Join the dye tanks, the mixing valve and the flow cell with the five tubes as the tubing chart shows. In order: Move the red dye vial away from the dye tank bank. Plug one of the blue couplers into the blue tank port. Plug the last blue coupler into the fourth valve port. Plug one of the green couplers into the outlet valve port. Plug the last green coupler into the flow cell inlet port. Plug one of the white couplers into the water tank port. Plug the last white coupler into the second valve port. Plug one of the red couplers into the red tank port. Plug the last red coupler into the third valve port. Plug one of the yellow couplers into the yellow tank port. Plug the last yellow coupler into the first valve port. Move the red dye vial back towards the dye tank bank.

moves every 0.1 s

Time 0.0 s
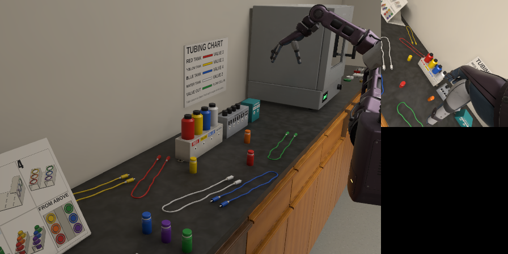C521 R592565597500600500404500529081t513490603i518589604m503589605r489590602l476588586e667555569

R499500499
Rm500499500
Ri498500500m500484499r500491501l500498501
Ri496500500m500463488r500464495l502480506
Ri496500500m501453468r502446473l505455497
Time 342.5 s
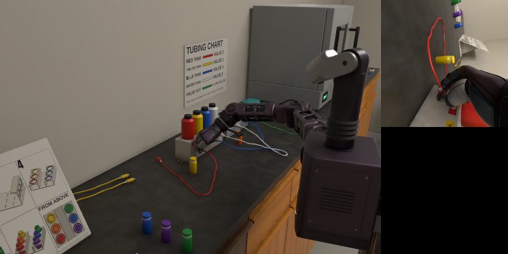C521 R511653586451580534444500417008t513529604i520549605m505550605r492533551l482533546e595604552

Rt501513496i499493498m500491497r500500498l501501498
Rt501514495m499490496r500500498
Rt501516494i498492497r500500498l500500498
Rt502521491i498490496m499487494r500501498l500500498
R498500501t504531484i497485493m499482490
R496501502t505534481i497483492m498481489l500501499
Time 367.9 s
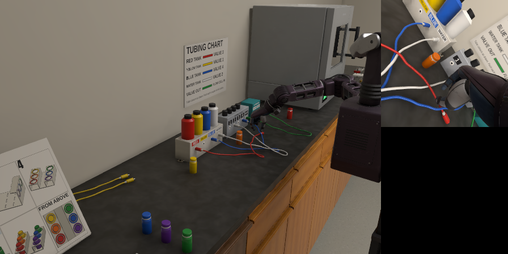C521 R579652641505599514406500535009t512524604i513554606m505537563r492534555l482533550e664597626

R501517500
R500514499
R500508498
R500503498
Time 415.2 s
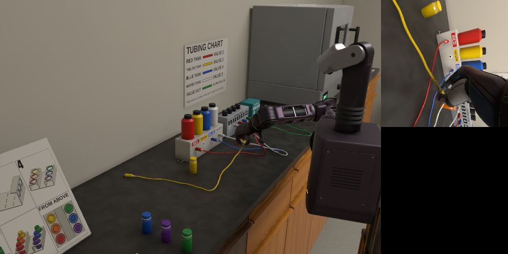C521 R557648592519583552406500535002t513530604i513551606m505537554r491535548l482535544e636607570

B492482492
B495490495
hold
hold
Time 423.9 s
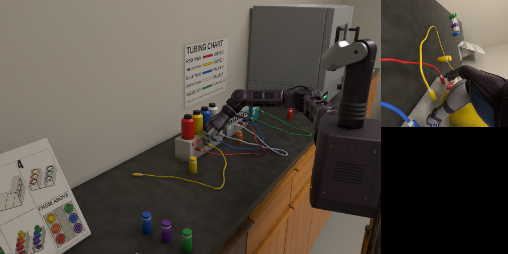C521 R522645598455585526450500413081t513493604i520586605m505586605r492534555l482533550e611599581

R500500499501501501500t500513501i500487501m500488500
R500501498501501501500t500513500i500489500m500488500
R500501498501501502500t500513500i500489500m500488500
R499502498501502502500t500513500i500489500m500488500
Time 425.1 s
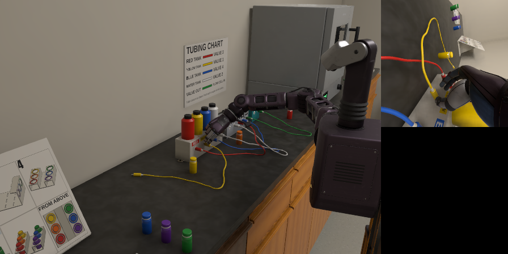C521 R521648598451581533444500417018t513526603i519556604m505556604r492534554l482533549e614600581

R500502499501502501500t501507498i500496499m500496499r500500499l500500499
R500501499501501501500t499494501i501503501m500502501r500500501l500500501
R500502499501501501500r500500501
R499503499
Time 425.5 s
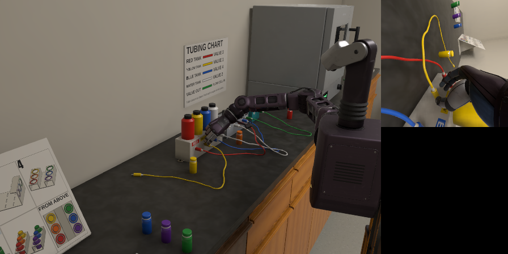C521 R521649598451580535443500418022t512522604i520557605m505557605r492534555l482533550e615600581

R499506500i500501500
R498507500t500499501
R498507500
R498506499
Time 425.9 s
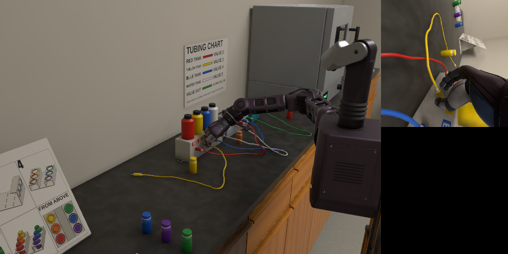C521 R520652599451580535443500418024t512521605i520558605m505557605r492534555l482533550e614601581

R499505500
R499503499
R500502499
hold
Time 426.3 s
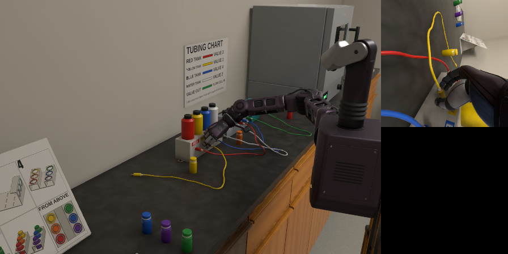C521 R520653599451580535443500418024t512521605i520558605m505557605r492534555l482533550e613601581

hold
R500499499
hold
Rt500502499i500499500m500499500
Rt500506499i500496500m500496500
Rt500506500
R500499498t500504500i500495500m500496500
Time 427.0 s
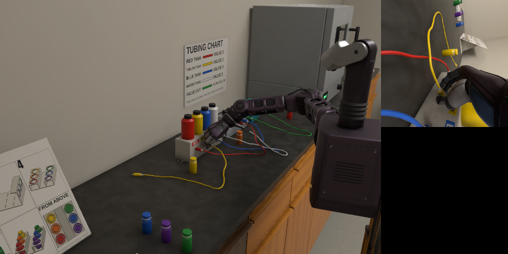C521 R520653599451580535443500418017t512525604i520555605m505554605r492534555l482533550e613601581

Rt500503500i500495500m500496500
Rt500504500i500495500m500496500
Ri500495500m500496500
Rt500499500i500498500
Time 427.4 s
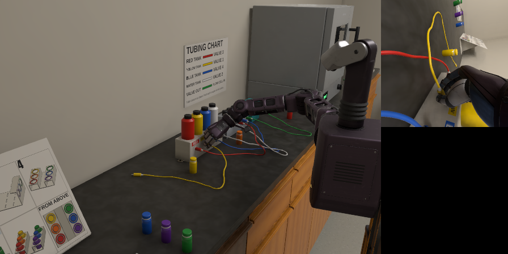C521 R520653599451580535443500418010t512527605i520550606m505550605r492534555l482533550e613601581

Rt501506498i499497499m500497499
Rt502514495i498494497m500495497r500500498l500500498
Rt502519493i498492497m500493496l501500498
Rr500500497
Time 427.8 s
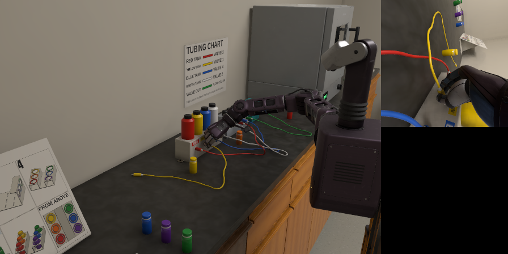C521 R520653599451580535443500418008t513529604i520549605m506550605r492534554l482533549e613601581

Ri499491497m499492497l501500498
Rr500500498
Rr500500498l500500498
R500499499
R500499500r500500498l500500498
R500498500
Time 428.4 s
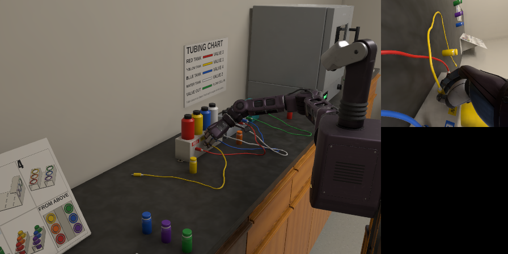C521 R520653599451580535443500418008t513529604i520549605m505549605r492534551l482533546e613601581

Rr500500498l500501498
R500499500
hold
Rr500501499l500501499
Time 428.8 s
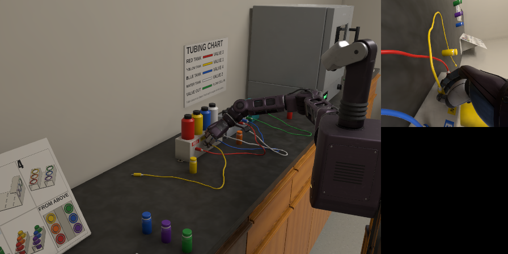C521 R520653599451580535443500418008t513529604i521549605m505550605r492534548l482534543e613601581

R499500500t502521492i497489496m500490495
R498500501t504531483i496483492m499484491
R496501502t504533482i496482492m499483491r500501499
R495502503t504533481i497481491m498483491
R494502504
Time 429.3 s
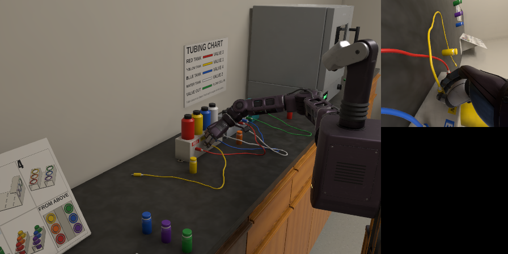C521 R519653599451580534443500418006t513531603i521549605m505550605r492535547l482535543e612602581

R492502505r499501499
R491502506
R491503507
R492503506
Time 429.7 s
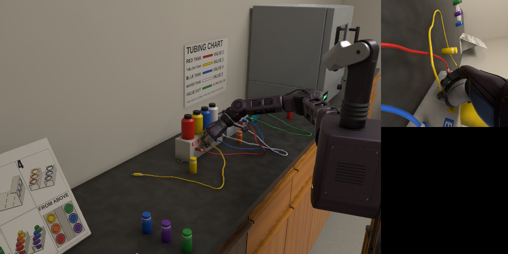C521 R518653600451580534443500418006t514531603i521549605m504550605r491536547l482535543e610602581

hold
R492503504
R493503504
R493504505
R494503505
hold
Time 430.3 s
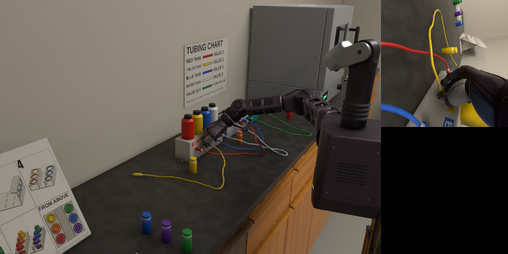C521 R518653600451580534443500418006t515531603i521549605m504550605r491536547l482535543e609602581

hold
R494502504
R496501502
R499500500
R501500498
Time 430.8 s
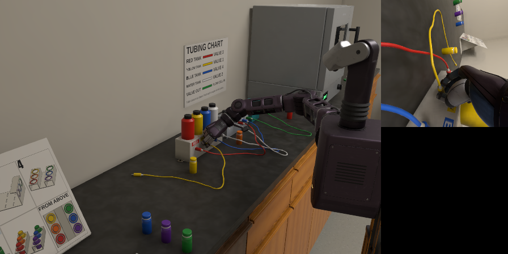C521 R518653600451580534443500418006t514531603i521549605m503550605r491536547l482535543e610602581

R502499497
R502499497t504532481
R502499497
R502499497
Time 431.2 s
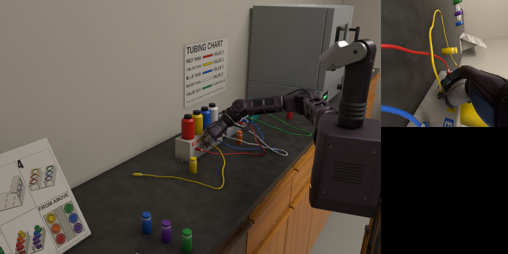C521 R519653600451580535443500418006t513531603i521549605m503550605r491536547l482535543e612602581

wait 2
Rt503524489i497487495m501487494
R501499498t501507498i499496499m501496499
Rt500499500i500501500m500501500
Rt500497500i500503500m499503500
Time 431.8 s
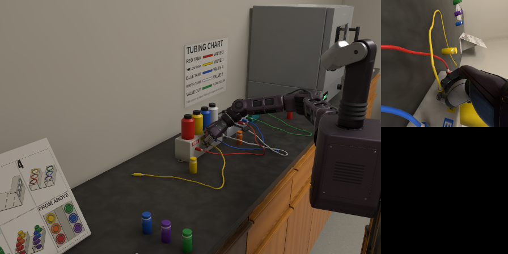C521 R519653600451580535442500418009t513529604i521551606m503551606r491536547l482535543e612602581

Rt500495499i500505499m499505499r500500501
R501498498t500488500i500511499m500512499r500498502l501498502
R503490497t500490501i499509500m502509500r500499505l500498504
R505482495i499505500m502505500r500499503l500499503
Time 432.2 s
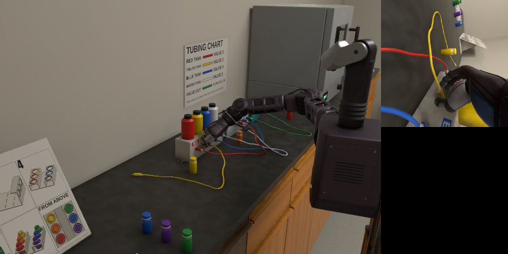C521 R520651599451580535443501418030t513519604i520561605m504561605r491534550l482533546e612601581

R506477495r500500506l500500502
R506479494m501499500l501500501
R504486496l500500501
R502494498l500500501
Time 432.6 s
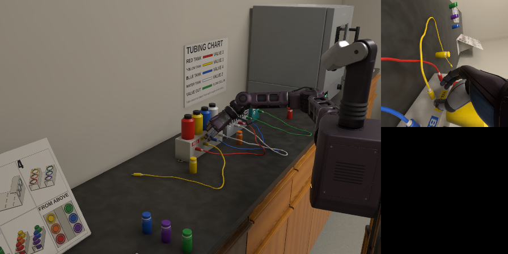C521 R522644598451580535442501418031t513518604i520561605m505561605r491534555l482533547e616600581

Rl500500501
Rl501500501
Rl501500501
Rt499499500i500502501
Rt499494501i499509502m499493497l500500501
Rt499483501i496518501m499482483
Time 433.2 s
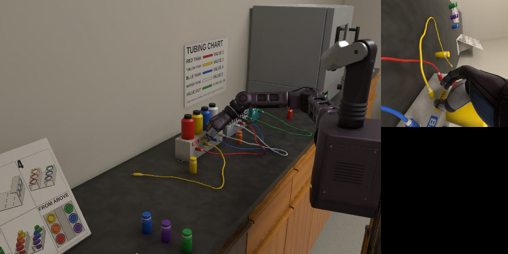C521 R521644598451580535443500418033t513516605i520564606m505559604r491534555l482533549e616600581

Rt500476500i496523499m500477467l500500501
Rt501478498i495519497m501484463
Ri496511497
Rm500498491
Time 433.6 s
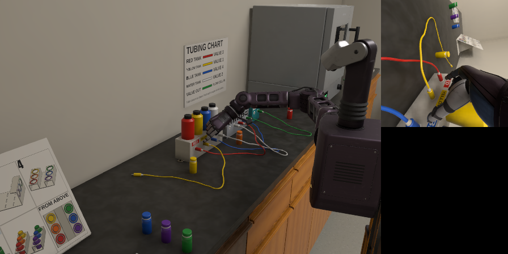C521 R521644598451580535443500418058t513492604i514587605m505537566r491534555l482533549e616600581

Rt500498499m500500497
hold
R505499495t500511501i500488501
R513498489t500516501
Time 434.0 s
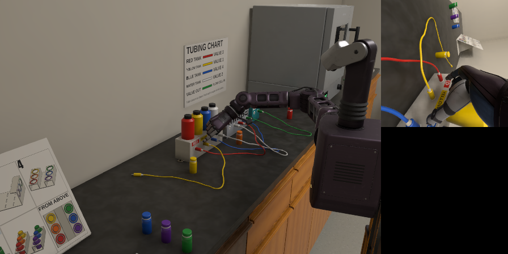C521 R522644598451580535443501418056t513492604i513585605m505537563r491534555l482533550e616600581

R525496482t500515501i500488500
R535495476t500513500i500491499
R542495471t500514500i500489500
R544495469t500513500i500488500
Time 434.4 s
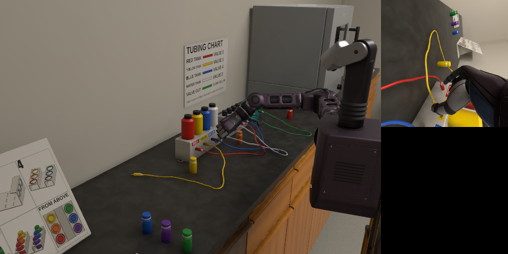C521 R534642590451580535442501418030t513511605i513569605m505537563r491534555l482533550e630601578

R544496469499499500500t500504500i500494500e547509482
R542496470t500508499i501491499m500500499e545512480
R536497475t500501500i500495500
R527498480t499503500
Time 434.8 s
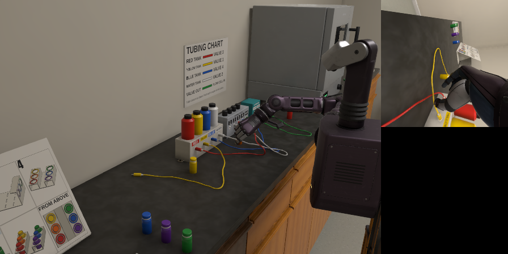C521 R550641578450580535443500418015t513520604i514558605m505537562r491534555l482533550e647605571

R516499487t500506499i500494499
R507499494t502522494i503480493m500500498r500500498l500500499
Rt500505499i500495499m500500501r500499500l501500500
R499500499t499495502i498507502m500500501r500500501
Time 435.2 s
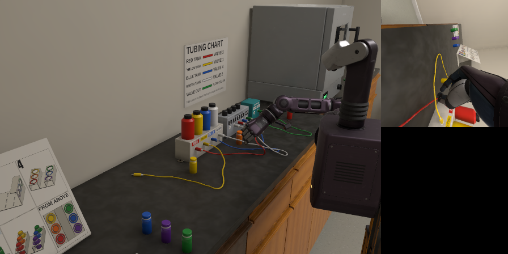C521 R554641575450580534443500418000t514533601i515545602m505537561r491534554l482533549e652605568

Rt499488503l500500501
Rl500500501 B500500501
Rt500497500i500502500 B499499508
B499498521
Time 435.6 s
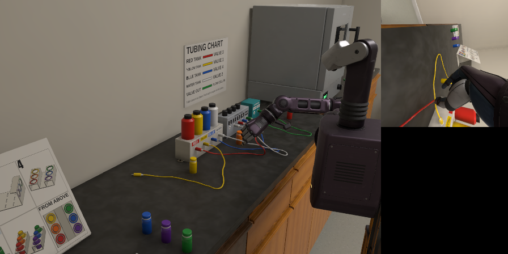C521 R554641575450580534444500417013t513521604i512557606m505537562r491534556l482533550e651605568

B498497536
B497495549
B496494561
B496494568
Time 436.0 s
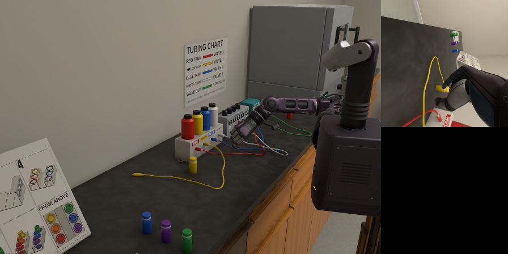C521 R540641567446580527455500411013t513521604i513557605m505537562r491534556l482533550e638605574

B496493574
B496493575
B496493573
B496493568
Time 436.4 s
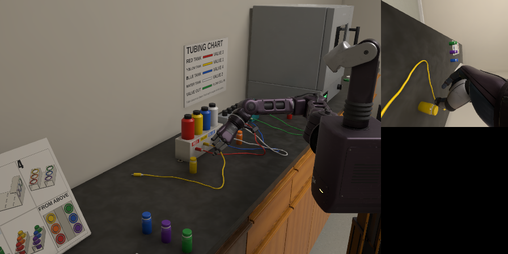C521 R523641554442580516473500404013t513521604i513557605m505537562r491534556l482533550e615605579

B496494560
B497496548
B498497536
B499498520
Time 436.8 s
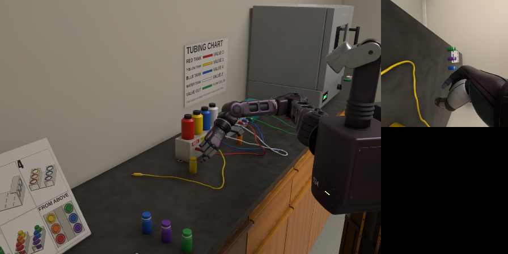C521 R511641539440580506490500401013t513521604i513557605m505537562r491534556l482533550e599605580

hold
hold
hold
hold
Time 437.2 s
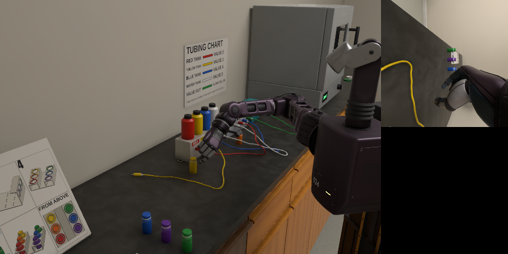C521 R510641538440580505491500400013t513521604i513557605m505537562r491534556l482533550e598605580

hold
R489498495
R478495491
R465493486
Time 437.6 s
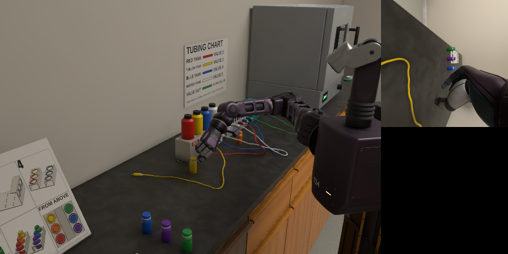C521 R506640537440580505491500400013t513521604i513557605m505537562r491534556l482533550e594604580

R456492484
R449491487500499500500
R447492494
R448494504
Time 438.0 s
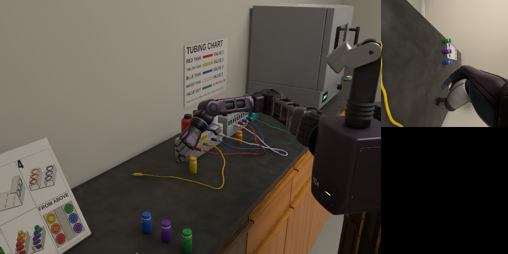C521 R488637533441580504492500400013t513521604i513557605m505537562r491534556l482533550e575601578

R449496513501500501500
R451498522
R454502527
R457510528
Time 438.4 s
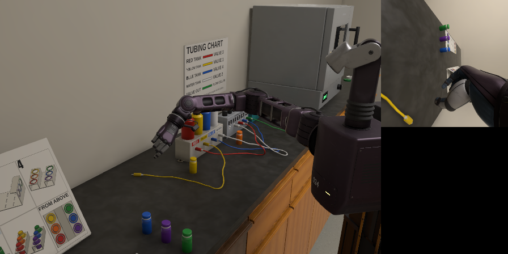C521 R470636539441580504493500400013t513521604i513557605m505537562r491534556l482533550e559599572

R461520527e463504477
R467530523500500501500e466507478
R475535518e470513478
R483532513e477517481
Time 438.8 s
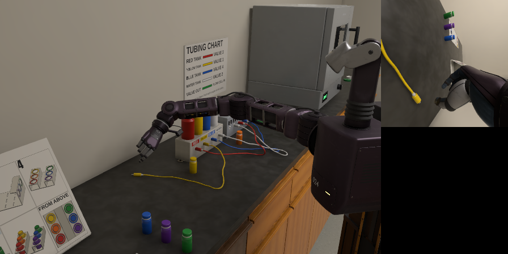C521 R456645549440580504493499400013t513521604i513557605m505537562r491534556l482533550e545601564

R490525508e486517486
R497513504
hold
hold
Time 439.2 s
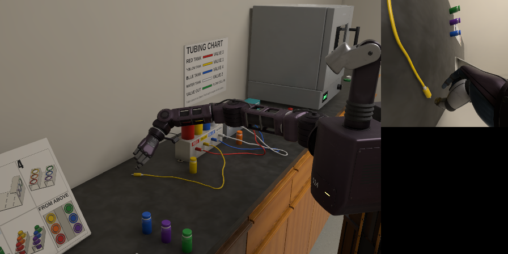C521 R452653552440580504493500400013t513521604i513557605m505537562r491534556l482533550e541606560

R501499499
hold
hold
R502508500501499500500
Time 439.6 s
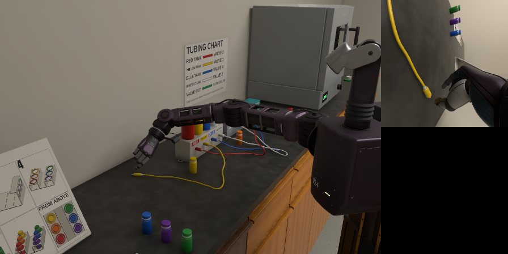C521 R452653552440580504493500400013t513521604i513557605m505537562r491534556l482533550e541606560

R503516500501498500500
R502520500
R501518500e497516494
R501516500
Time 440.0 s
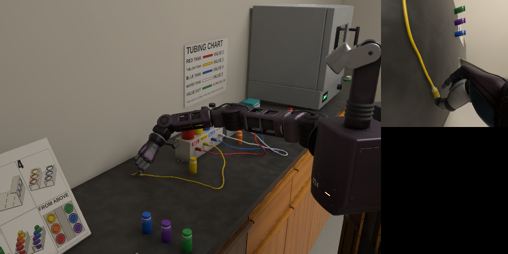C521 R452660552440580504495501400013t513521604i513557605m505537562r491534556l482533550e540610559

R502513499
R502507499
R502502499
Ri500501500
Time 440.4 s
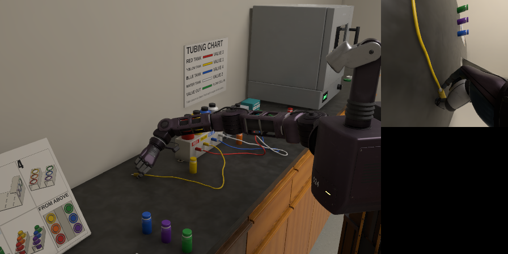C521 R452663552440580504494500400013t512521604i512557605m505537562r491534556l482533550e540612558

hold
hold
Rt501505500i501496500
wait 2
R501503500t501504500i501495500
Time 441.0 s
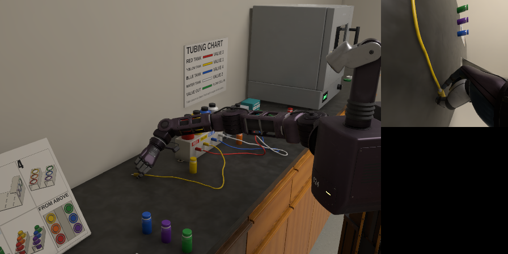C521 R453663552440580504494500400009t512525604i512556605m505537562r491534556l482533550e540612558

Rt501504500i501495500
R501501500t501504500i501494500
R500496500t500504500i501493500
R500489500t500504500i501492499
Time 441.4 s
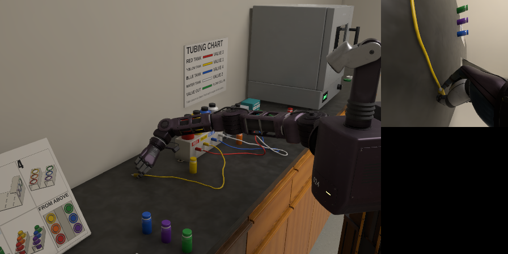C521 R453663552440580504494500400004t513528604i513553606m505537562r491534556l482533550e540612558

R504478498t500501500i501495499
R513469493500500499500t501506498i501493498m500500499r500500499l500500499
R524466486499500498500t502513496i502488496m500500497r500500497l500500498
R534469480499500497500t502517493i502485494l501500498
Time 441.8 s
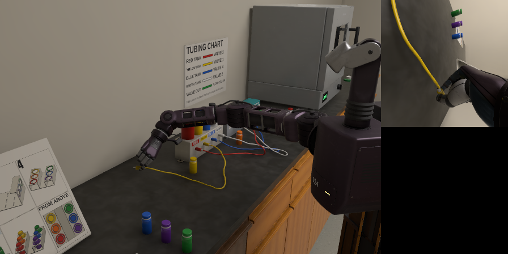C521 R456653550441581504494500400002t513529605i513550606m505537561r491534555l482533549e546607564

R540473475498501495500t502516494m500500497l501500498
R542476472498501495500t502516494i503484494m500500497r500500498l501501498
R540479471498501495500r500500498
R538482471498500495500m500500497r500500498l500500498
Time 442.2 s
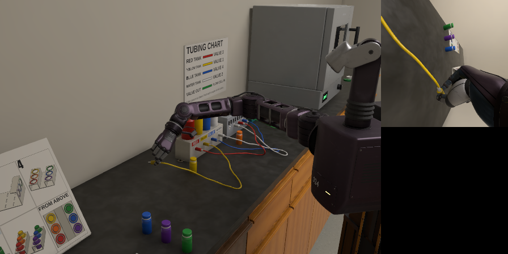C521 R472644540445584503493499400001t513530604i513550606m506537558r492534552l482534547e560602573

R533486475498500495500
R526489480499500496500m500500497r500500498l500500498
R517493487499500497500
hold
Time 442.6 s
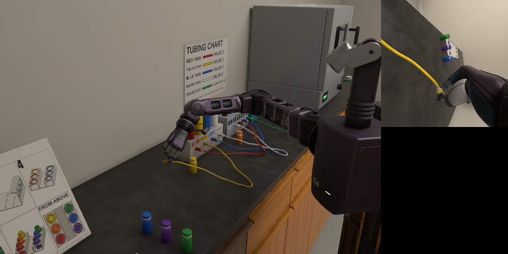C521 R482640533449586502492498400001t513530604i514550606m506537555r492534550l482533545e566600575

Rm500501498r500501498l500501498
hold
hold
B499499499
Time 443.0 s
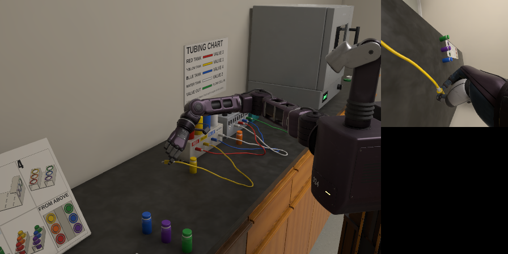C521 R482640532450587502492497400002t513530604i514550606m506538553r492535548l482534543e566600575

Rr500501499l500501500 B495493490
R501499499 B486483473
B476472455
B468463442
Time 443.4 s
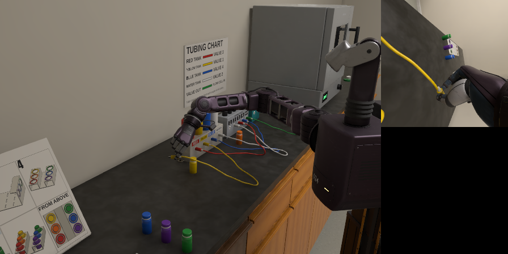C521 R491640548451587506485498401002t513530604i514550606m506538553r492536547l482535543e579600586

B466461439
B468463441
B475470452
B484481469
